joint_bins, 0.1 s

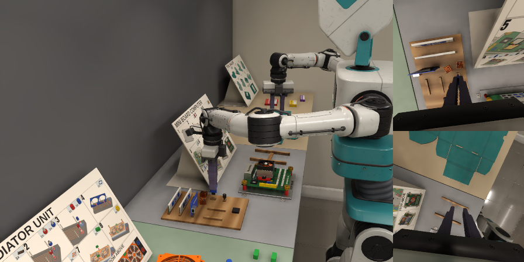R joints 96 71 -87 122 -83 96 128, 370 -310 168, 0 0 -100, -97 -23 0, 26. L joints 91 33 -101 83 92 -79 -128, 527 180 65, 0 0 -100, 4 -100 0, 6. Torso joints 402. Base. Camera 190 1304 722, 31 -88 -36, -95 -32 -3

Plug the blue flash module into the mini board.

128 128 128 128 128 128 128 52 132 130 130 141 129 124 139 1 128 128 128 128
